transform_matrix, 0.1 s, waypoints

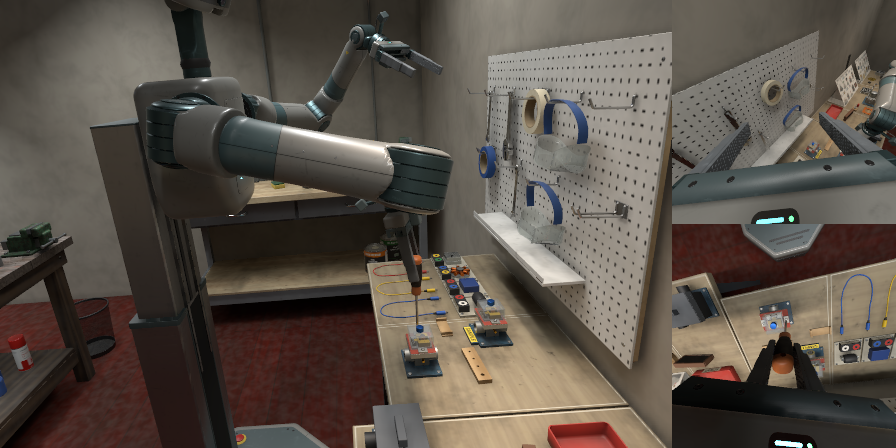R 516 -66 233, 19 -9 -98, 34 94 -2, 32. L 624 314 693, 63 -63 -46, -71 -71 0, 128. Base. Camera 364 -1041 700, -3 95 -32, 100 0 -9
right matrix: -0.920 0.345 0.187 0.516 0.334 0.939 -0.086 -0.066 -0.205 -0.016 -0.979 0.233; gripper: 0.032
left matrix: 0.325 -0.706 0.630 0.624 -0.322 -0.709 -0.628 0.314 0.889 0.001 -0.457 0.693; gripper: 0.128
base: 0.000 0.000 0.000

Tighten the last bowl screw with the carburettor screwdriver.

right matrix: -0.788 -0.591 0.174 0.516 -0.581 0.806 0.109 -0.068 -0.204 -0.015 -0.979 0.233; gripper: 0.023
left matrix: 0.324 -0.706 0.630 0.624 -0.324 -0.709 -0.627 0.314 0.889 0.000 -0.458 0.693
